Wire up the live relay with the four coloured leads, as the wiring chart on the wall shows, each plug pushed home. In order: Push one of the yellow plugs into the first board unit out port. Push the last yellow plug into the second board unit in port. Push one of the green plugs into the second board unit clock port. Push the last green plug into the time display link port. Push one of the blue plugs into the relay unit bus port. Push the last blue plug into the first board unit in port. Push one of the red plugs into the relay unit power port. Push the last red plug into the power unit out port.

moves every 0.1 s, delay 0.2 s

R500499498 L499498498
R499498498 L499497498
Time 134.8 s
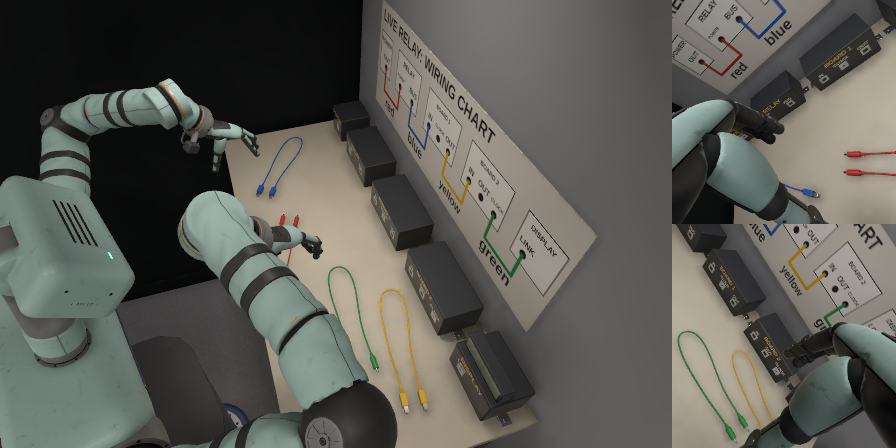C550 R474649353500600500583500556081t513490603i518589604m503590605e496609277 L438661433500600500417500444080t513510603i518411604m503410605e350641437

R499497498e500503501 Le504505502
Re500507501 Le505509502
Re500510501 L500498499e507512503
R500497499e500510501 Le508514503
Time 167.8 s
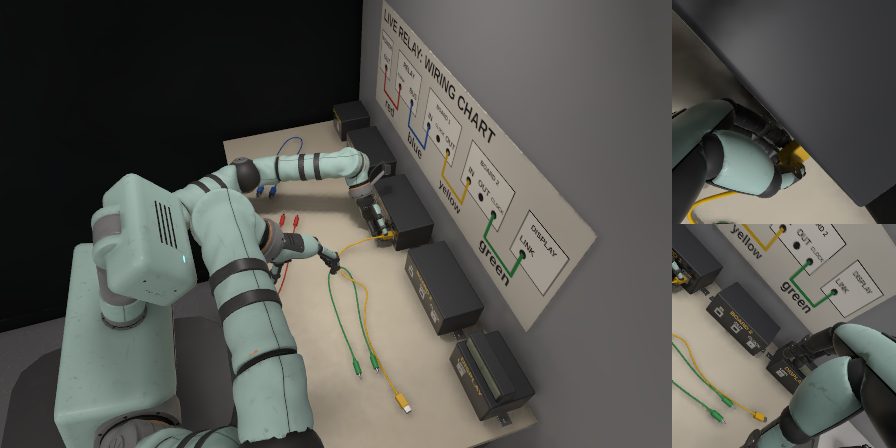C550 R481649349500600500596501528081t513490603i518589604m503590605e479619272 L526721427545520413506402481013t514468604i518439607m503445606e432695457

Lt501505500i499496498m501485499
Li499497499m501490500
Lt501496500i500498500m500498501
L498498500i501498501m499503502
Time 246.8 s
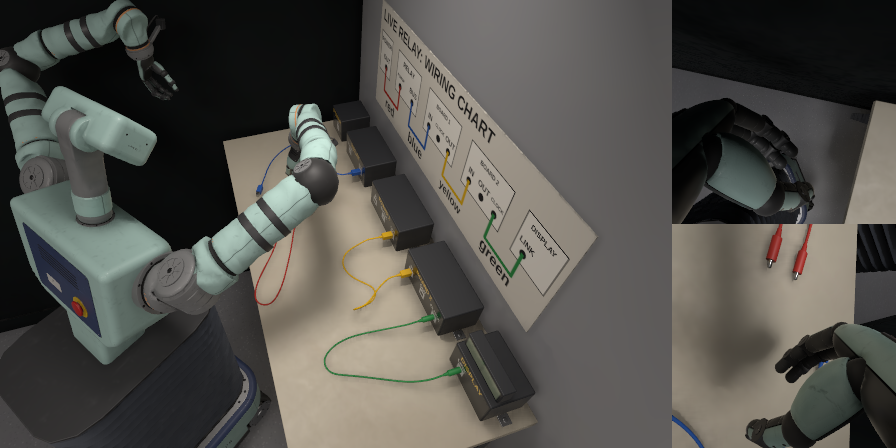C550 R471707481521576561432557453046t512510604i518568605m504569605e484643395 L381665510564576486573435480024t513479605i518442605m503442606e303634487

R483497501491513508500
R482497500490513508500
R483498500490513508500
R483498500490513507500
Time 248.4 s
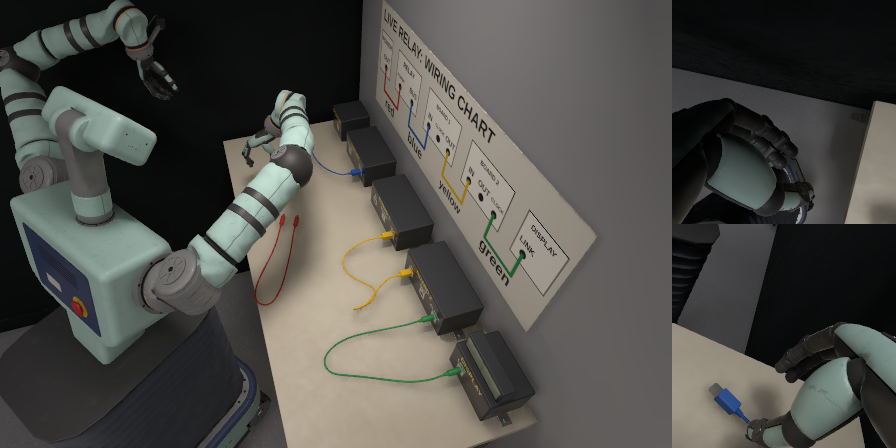C550 R440708482498600490400499510046t512510604i518568605m504569605e471651414 L381665510564576486573435480024t513479605i518442605m503442606e303634487

R498519498
R500511498
hold
hold
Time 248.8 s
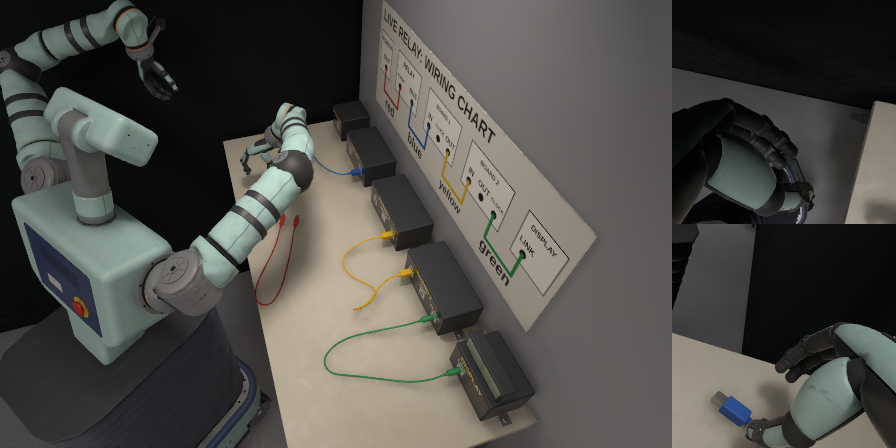C550 R437716481493599485402495518046t512510604i518568605m504569605e471656416 L381666510564576486573435480024t513479605i518442605m503442606e303635487

hold
R500505499t500503500i500497500m500498500
R500511500t500508500i500492500m500492500
R500515500t500502500i500497500m500497500
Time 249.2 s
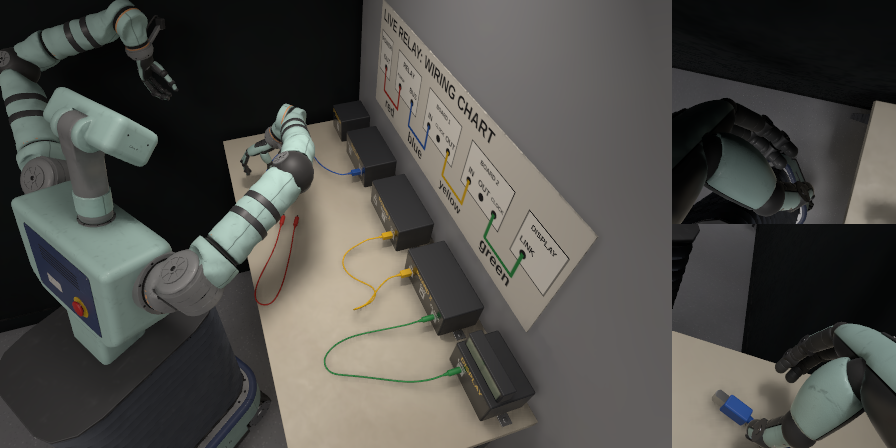C550 R437716481493599485402495517046t512510604i518568605m504569605e471656416 L381665510564576486573435480024t513479605i518442605m503442606e303634487

R500516499t501510499i500494499m500497499
R500514498t500501500i500498500m500498500
R499512498t500503500i500496500m500496500
R499510498t500502501i500496501m500496501
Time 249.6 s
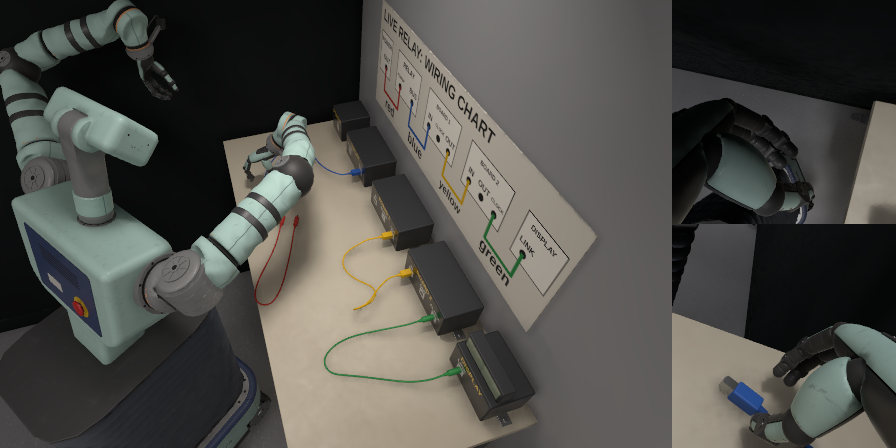C550 R437724482493599485402495517033t513517604i518562605m504564605e471660417 L381666510564576486573435480024t513479605i518442605m503442606e303634487

R500509499m500496500
R500507499t500502500i500499500m500499500
R500505498t501515496i500490497m500495498
R500502498t500502500i500499500m500498500
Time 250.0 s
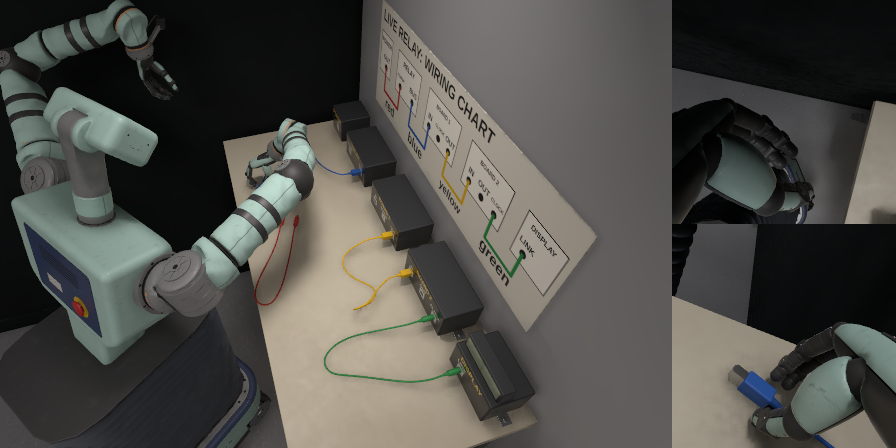C550 R437729482493599485402495517027t513519605i518558606m504559605e471664418 L381665510564576486573435480024t513479605i518442605m503442606e303634487

Rt500506499i500496499m500498500
Rt499495501i500505501m500501501
hold
Rt500504501
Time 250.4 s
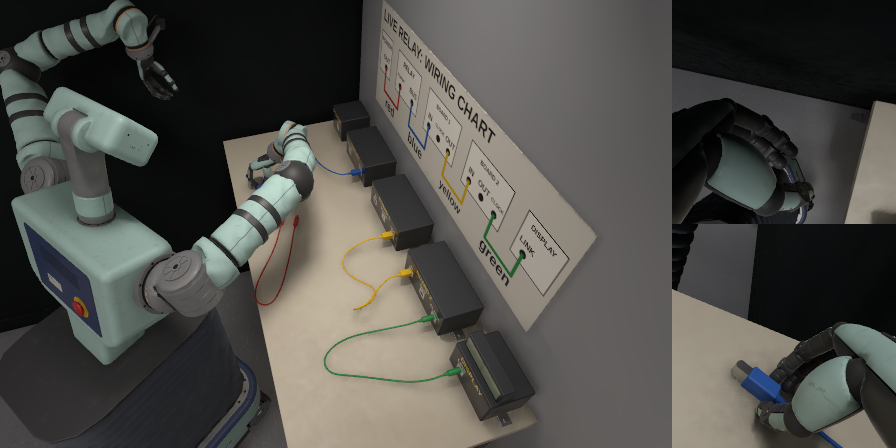C550 R437730482493599485402495517017t513526604i518554605m504557605e470665418 L381665510564576486573435480024t513479605i518442605m503442606e303634487

Rt503520496i500501500
Rt503521496
hold
Rt502515495
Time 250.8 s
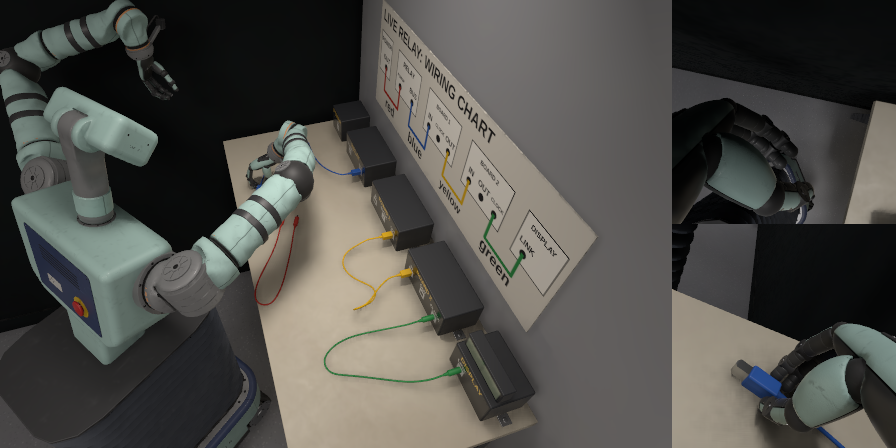C550 R437730482493599485402495517012t514533603i518558605m504558605e470665418 L381666510564576486573435480024t513479605i518442605m503442606e303634487

Rt502519492
Rt503522489
R500499498t502522486
Rt501518486
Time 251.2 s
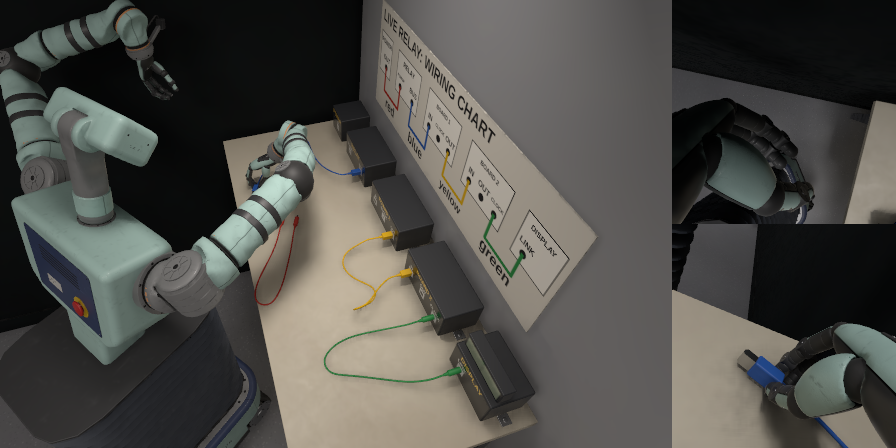C550 R437730482493599485402495517007t516543602i518564606m504560606e470665418 L381665510564576486573435480024t513479605i518442605m503442606e303634487

Rt500514488i500490499m500496499
hold
hold
hold
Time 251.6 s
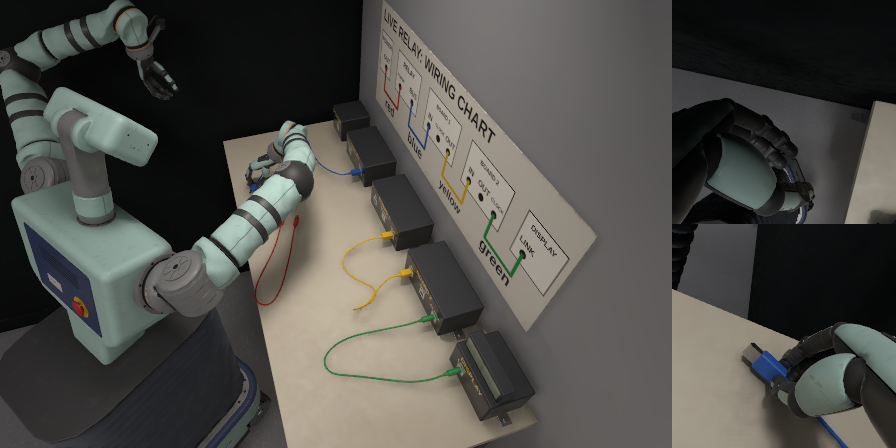C550 R437730482493599485402495517005t516547598i518568606m504563606e471665418 L381665510564576486573435480024t513479605i518442605m503442606e303634487

R500486498
R500472498
R500464498
R500461498
